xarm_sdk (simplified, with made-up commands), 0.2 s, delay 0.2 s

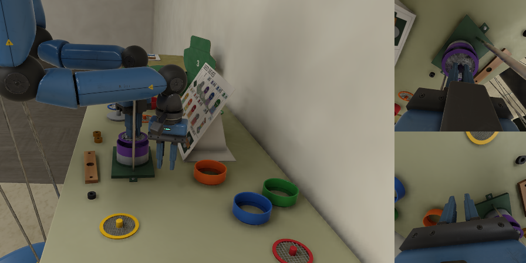R 405 -239 98, 0 0 -100, -87 50 0, 22. L 374 -38 107, 0 0 -100, -96 -27 0, 14. Base. Camera 104 -940 513, 44 81 -38, 89 -45 9
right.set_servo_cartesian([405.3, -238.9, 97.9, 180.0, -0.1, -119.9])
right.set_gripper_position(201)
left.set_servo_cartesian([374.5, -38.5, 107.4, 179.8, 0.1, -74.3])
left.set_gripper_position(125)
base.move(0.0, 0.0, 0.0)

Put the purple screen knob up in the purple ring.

right.set_servo_cartesian([405.6, -239.2, 97.6, 179.9, -0.1, -120.0])
left.set_servo_cartesian([374.2, -38.8, 104.0, 179.8, 0.2, -74.3])
left.set_gripper_position(2)
base.move(0.1, 0.0, 0.0)
